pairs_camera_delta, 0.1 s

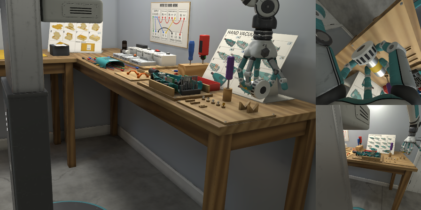R 334 -70 1107, -4 96 27, -44 -26 86, 113, tips 0 -119 127, 38 -11 148, 24 29 148, -24 28 147, -37 -12 148. Base. Camera 1179, 4 -96 -27

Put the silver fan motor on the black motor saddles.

position x=-16 y=-51 z=+5 rotation rx=+0.1 ry=-0.5 rz=+0.0 grip=-15 thumb thumb_x=+0 thumb_y=+0 thumb_z=+0 index index_x=-19 index_y=+6 index_z=-7 middle middle_x=-18 middle_y=-8 middle_z=-6 ring ring_x=+19 ring_y=-7 ring_z=-7 little little_x=+19 little_y=+6 little_z=-7 | base forward=+0 left=+0 turn_left=+0.0
